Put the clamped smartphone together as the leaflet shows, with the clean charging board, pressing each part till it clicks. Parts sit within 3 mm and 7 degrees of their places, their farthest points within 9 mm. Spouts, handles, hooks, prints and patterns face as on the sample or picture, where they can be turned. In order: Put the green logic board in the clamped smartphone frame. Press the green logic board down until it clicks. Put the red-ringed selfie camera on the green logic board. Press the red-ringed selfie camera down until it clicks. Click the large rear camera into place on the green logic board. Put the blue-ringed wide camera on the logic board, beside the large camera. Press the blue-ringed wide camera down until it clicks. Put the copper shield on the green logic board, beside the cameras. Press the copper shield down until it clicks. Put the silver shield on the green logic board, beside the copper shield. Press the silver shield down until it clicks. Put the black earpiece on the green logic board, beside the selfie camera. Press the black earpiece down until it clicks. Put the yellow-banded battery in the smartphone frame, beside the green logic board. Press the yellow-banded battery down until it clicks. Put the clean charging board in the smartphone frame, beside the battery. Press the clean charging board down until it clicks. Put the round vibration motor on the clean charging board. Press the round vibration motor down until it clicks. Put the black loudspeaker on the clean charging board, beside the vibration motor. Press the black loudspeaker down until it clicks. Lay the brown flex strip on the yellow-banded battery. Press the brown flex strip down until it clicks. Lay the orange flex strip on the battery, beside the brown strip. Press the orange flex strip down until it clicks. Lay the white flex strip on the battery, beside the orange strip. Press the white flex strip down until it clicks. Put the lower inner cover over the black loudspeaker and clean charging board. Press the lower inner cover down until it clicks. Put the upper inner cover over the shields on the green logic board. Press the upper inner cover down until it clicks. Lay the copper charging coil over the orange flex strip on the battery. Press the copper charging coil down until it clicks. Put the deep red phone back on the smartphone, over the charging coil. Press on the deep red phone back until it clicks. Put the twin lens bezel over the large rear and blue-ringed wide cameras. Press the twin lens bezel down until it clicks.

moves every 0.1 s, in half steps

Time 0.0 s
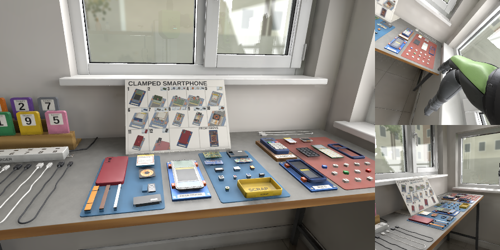C519 R674529334500600500507500600096t515488623i521606624m504606625r487607622e681422267

hold
B501500502
B502500506
B503500512
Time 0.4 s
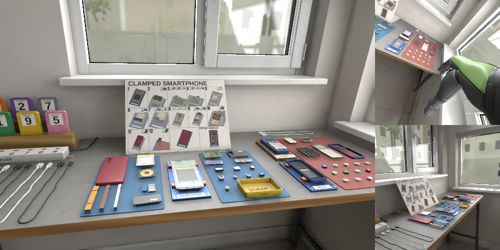C519 R673529336500600500506500600096t515488623i521606624m504606625r487607622e681422268

B505500519
R499500502 B508500526
R498500503 B510500531
B511500537
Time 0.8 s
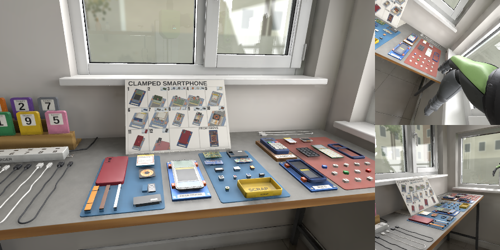C519 R664529349500600500498500600096t515488623i521606624m504606625r487607622e678422280

B512500542
B514501548
R497498500 B516501553
B518501557
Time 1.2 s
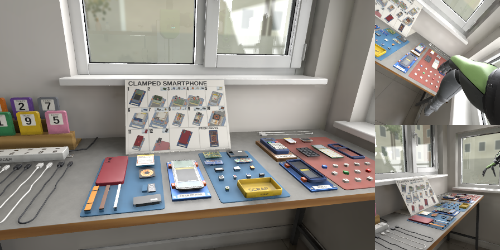C519 R646528370500600500483500599096t515488623i521606624m504606625r487607622e670422303

B519501561
B520501566
B521501570
B522502573
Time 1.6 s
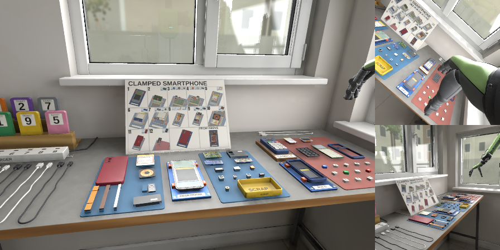C519 R616529395500600500463500593096t515488623i521606624m504606625r487607622e654422333

B523502577
B524502579
B525502580
B525502582
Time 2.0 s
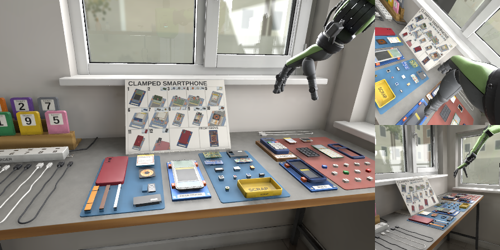C519 R576529415500600500442500582096t515488623i521606624m504606625r487607622e628422364

B526502584
B526502585
B526502586
B526502586
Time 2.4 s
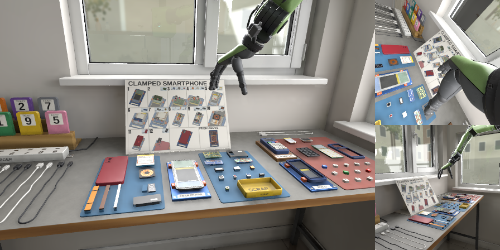C519 R528529426500600500423500564096t515488623i521606624m504606625r487607622e591422390

B526502585
B526502584
B525502583
B524502581
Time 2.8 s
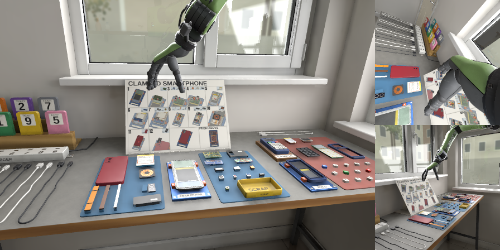C519 R479529424500600500409500542096t515488623i521606624m504606625r487607622e550422405

R500498497 B524502579
B523502576
B522502573
B521502570
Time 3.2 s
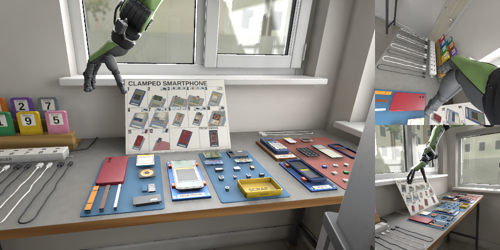C519 R438529412500600500402500521096t515488623i521606624m504606625r487607622e510422409

B521502565
B519502561
B517502556
B516502552
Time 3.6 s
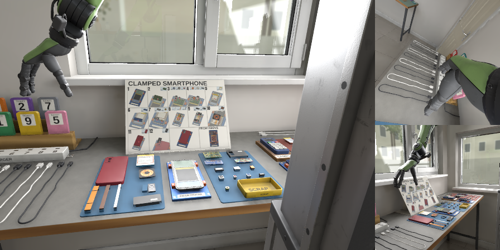C519 R410529397500600500400500504096t515488623i521606624m504606625r487607622e477422406

R503498500 B515501546
R502500501 B513501541
R502500501 B511501537
B509501532
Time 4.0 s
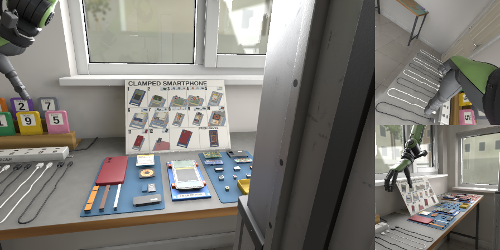C519 R390529383500600500400500492096t515488623i521606624m504606625r487607622e455422400

B507501526
B505501520
B504501514
R503500502 B502501508
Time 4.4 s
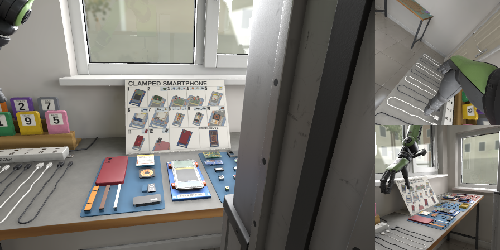C519 R381529375500600500401500485096t515488623i521606624m504606625r487607622e446422397

hold
hold
hold
B498500500
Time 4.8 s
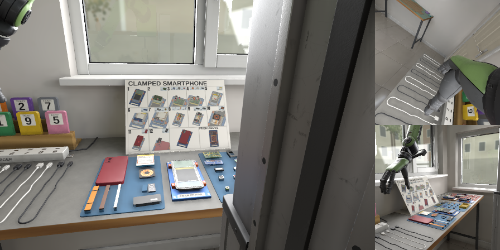C519 R381529375500600500401500485096t515488623i521606624m504606625r487607622e445422397

B491500500
B480500501
B468500504
B459499507
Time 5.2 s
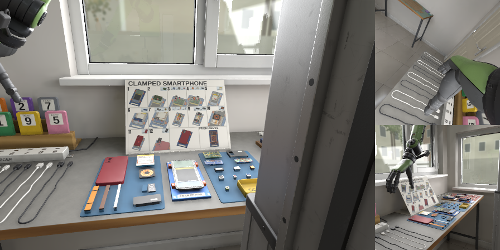C519 R391529378500600500401500486096t515488623i521606624m504606625r487607622e454422398

B451499507
B444499506
B438499505
B435499505
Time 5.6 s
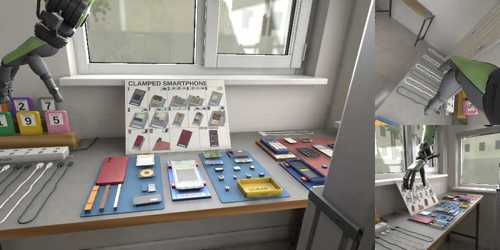C519 R411529380500600500401500485096t515488623i521606624m504606625r487607622e476422401

B433499504
B433499503
B434499502
B438499502
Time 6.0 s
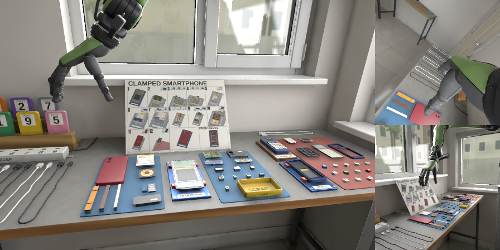C519 R443529384500600500401500484096t515488623i521606624m504606625r487607622e504422405

B443499501
B450499500
B458499499
B467499499
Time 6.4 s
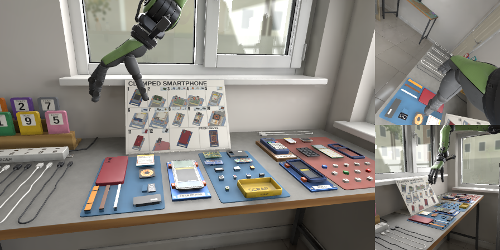C519 R463528386500600500401500483096t515488623i521606624m504606625r487607622e525422409

B477499499
B488499498
hold
hold
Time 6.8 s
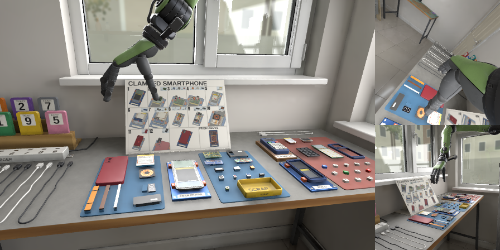C519 R468529387500600500401500484096t515488623i521606624m504606625r487607622e532422410

hold
hold
hold
B500500500
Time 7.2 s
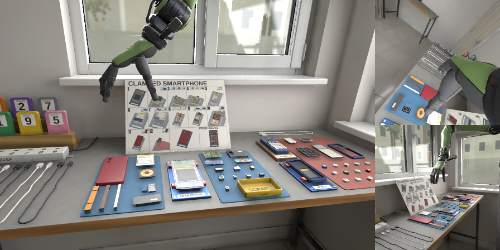C519 R468529387500600500401500484096t515488623i521606624m504606625r487607622e532422410

R500490500e500490500
R498474499e500474500
R498458499e502462501
R503450500e503458502
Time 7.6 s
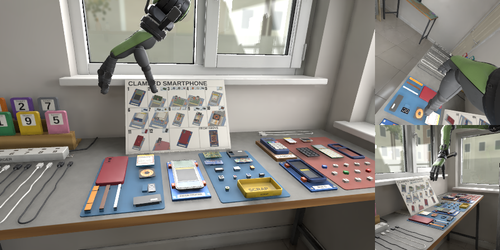C519 R467522387500600500401500484096t515488623i521606624m504606625r487607622e531417410

R503450500e503456502
R503460500e500460500
R500478500e498476499
R500496500
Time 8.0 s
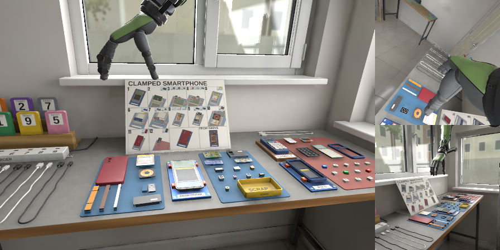C519 R468515387500600500401500484096t515488623i521606624m504606625r487607622e532409410

hold
hold
hold
hold
Ri499500500m500490500r500497501
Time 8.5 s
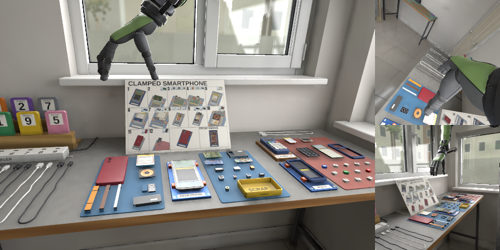C519 R468516387500600500401500484096t515488623i521606624m504606625r487607622e532409410

Ri497500500m500466493r500476499
Ri495500500m501446471r501442481
Ri495500500m502452457r502441455
Rm501475463r503464450
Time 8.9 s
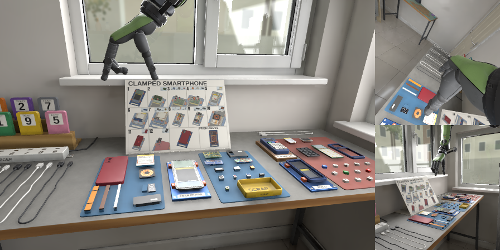C519 R467516388500600500401500484075t515488623i516605624m505551597r488549601e532409410

hold
Rm501498493r501500487
Rm501500495r500501495
Rm500500496r500501497
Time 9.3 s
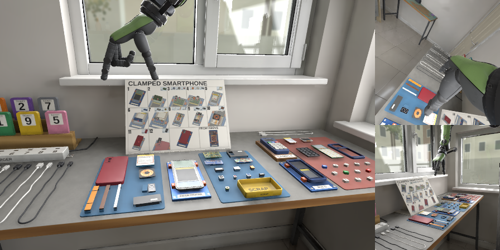C519 R467516387500600500401500484072t515488623i515605624m506543577r490540568e532409410

R498498503500502500500t500505502i500490502
R492498521501508506500t500512501i500483498
R485496544503514510500i500484496
R482494569503522512500t500511499i500487488
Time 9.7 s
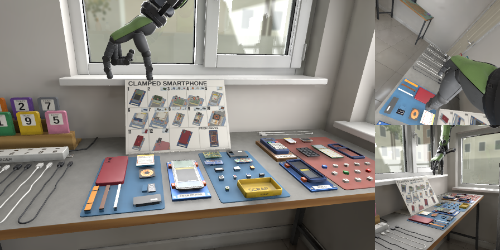C519 R466516390498600500401498488056t515496625i515591624m506544575r490541566e534411411

R484494585502528514500t500510494i501490485
R488496590501530516500t500512487i500496493
R495498591504530515500t500511484i500498494
R502502588504530515500t500506497i500497497m500500499r500500499
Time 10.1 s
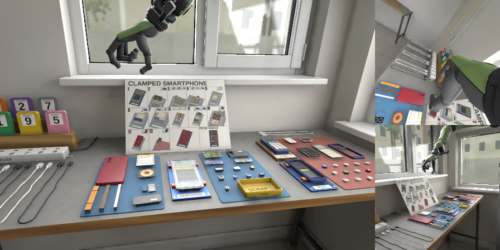C519 R462515411486599504402486510033t516513612i515579610m506544575r490541566e543418415

R509506589503532512500t500498502i501499497r500499500
R516512586502532511500t500500498i500501500
R521516585500532510500t499503496i500498500r500500499
R529522581500534510500t500503494i499500500m500500501r500501500
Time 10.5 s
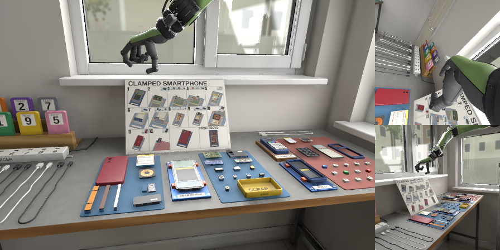C519 R464516428480598508407478530032t516514611i516578608m506544574r490540566e553427416

R534526578501534508500t499500500i500498499m501500500
R542534571500532507500t501500498i500501500r500500501
R547540567498534506500
R555546560498534503500
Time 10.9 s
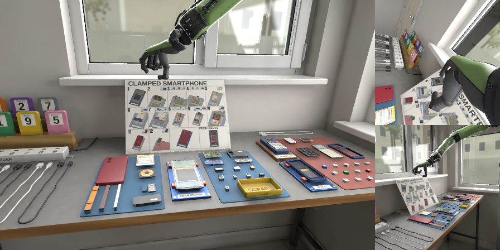C519 R474524447477596513421474555029t516516608i516577607m507544574r490540566e561439415

R558552553498534503500t500500499m499500500
R559560544496532502500
R564564535494532501500
R565568526494532498500
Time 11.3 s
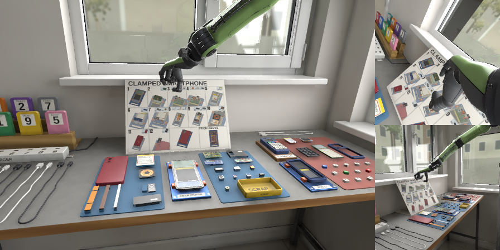C519 R487537457480597515437475574029t516516607i516578607m506544574r490540566e567451411

R565572516494530498500
R564574505494528495500
R562574496494526495500
R561574488491526496500
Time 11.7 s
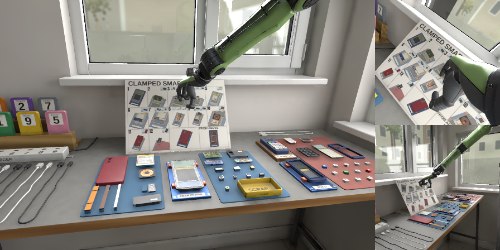C519 R501553459485598514454481587029t516516607i516578607m506544574r490540566e571464405

R561574481491524496500
R557572473490522493500
R557572467490522493500
R553572459490520493500
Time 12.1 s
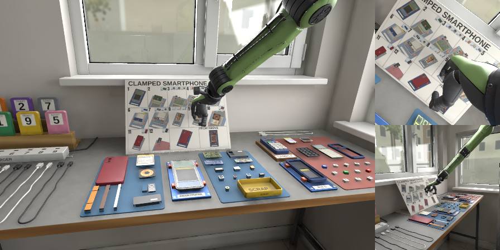C519 R513567454491599509467488594029t516516607i516578607m506544574r490540566e572474397

R551570455489518492500
R545564453492516491500
R538554456492514491500
R529540464494510495500
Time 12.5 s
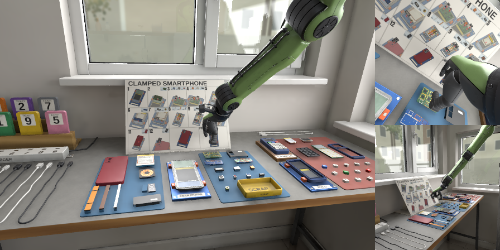C519 R523581445497600503479497598029t516516607i516578607m506544574r490540566e572481389

R519528474495508496500
R511516486
hold
hold
hold
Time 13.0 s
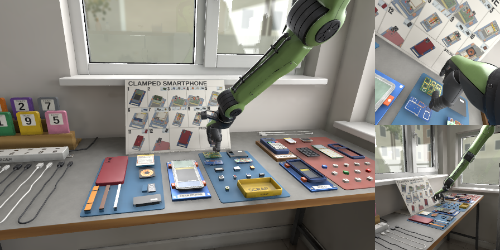C519 R527586440500600500484500599029t516516607i516578607m506544574r490540566e572483387

R500506500
R500520500e498520499
R498534499e503536502
R500540500e506542502
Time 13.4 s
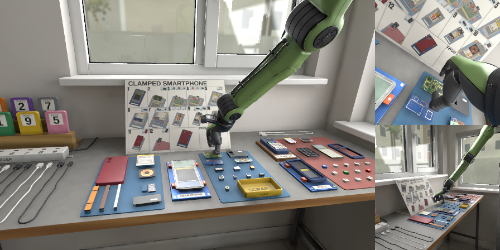C519 R527591440500600500484500599029t516516607i516578607m506544574r490540566e571488387

R500532500e503534502
R500518500e502520501
hold
hold
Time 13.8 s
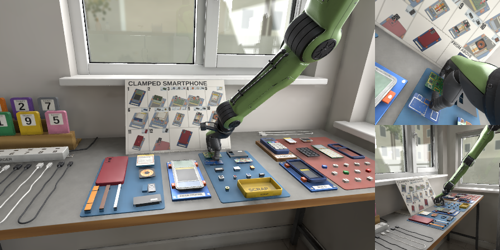C519 R527595440500600500484500599029t516516607i516578607m506544574r490540566e572492387

hold
hold
Rt501505499i501495500
hold
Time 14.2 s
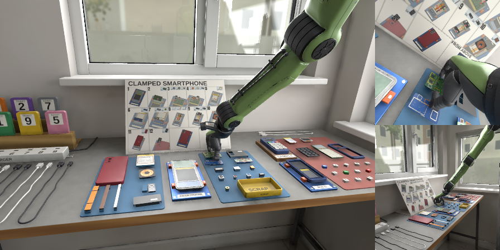C519 R527595440500600500484500599026t516519606i517575608m506544574r490540566e572492387

Rt500505500i500495500
Rt500499500i500499500
Rt500501500i500497499m500500499r500500499
Rt500502500m500500497r500500497
Rt500504499i501496499
Rm500500497r500500497
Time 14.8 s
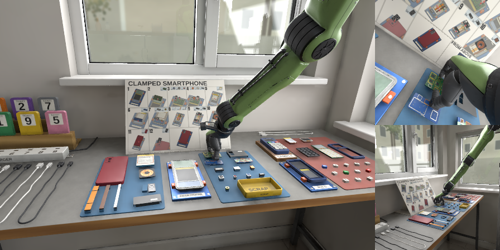C519 R527595440500600500484500599024t516520606i517573607m506544571r490540564e572492387

Rm501500497r500500497
hold
Ri500496499m500500498r500501498
hold
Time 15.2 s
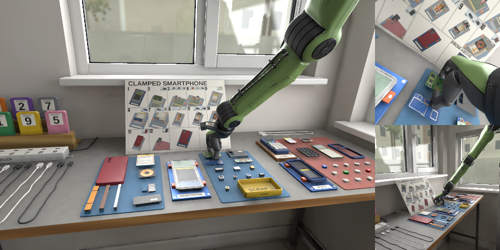C519 R527595440500600500484500599024t516520606i517573607m507544568r490541561e572492387

R500492500e498490499
R500482500e498480499
R500480500t500505499i501494499m500501498r500501498e498480499
Re498490499
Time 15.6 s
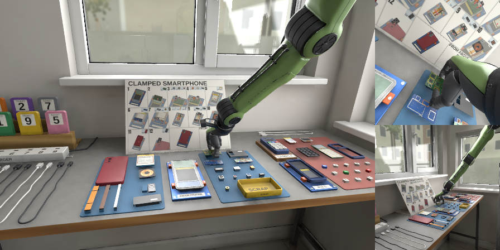C519 R527592440500600500484500599024t516520606i516573608m506544567r490542560e572489387

Rt500507499i501493498m500500497r500501497
hold
Rm500500498r500501498
hold
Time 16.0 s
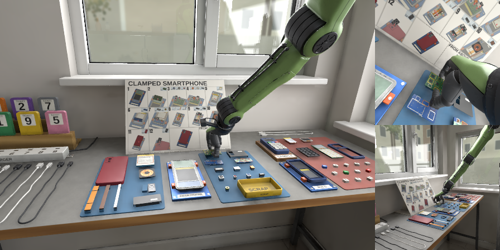C519 R527592440500600500484500599023t516520607i516573608m506544564r490543557e571489387

R498496496
R484490485
R467482471
R448474456
